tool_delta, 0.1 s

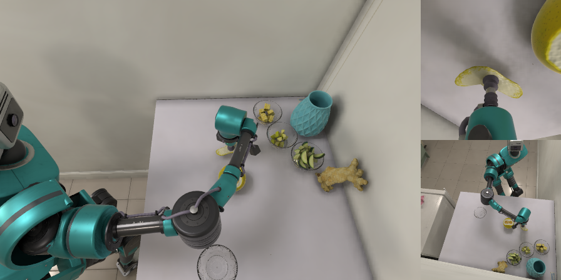R 68 701 382, 11 99 7, -45 11 -89, 0. Camera 737, 0 86 51, 100 0 0

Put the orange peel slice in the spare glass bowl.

R505508457513506509500
